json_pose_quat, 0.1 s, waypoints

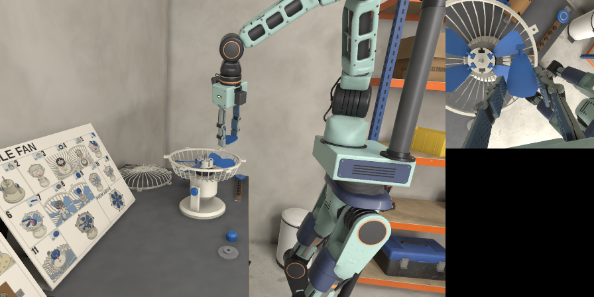R 419 76 256, -2 -29 -96, -57 -78 25, 50. Base. Camera 369 941 449, 7 -96 -26, -99 -10 7
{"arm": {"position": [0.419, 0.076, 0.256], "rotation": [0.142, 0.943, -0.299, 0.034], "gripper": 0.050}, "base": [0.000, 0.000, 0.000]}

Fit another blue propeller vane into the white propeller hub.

{"arm": {"position": [0.428, 0.106, 0.247], "rotation": [0.139, 0.949, -0.280, 0.037], "gripper": 0.040}}
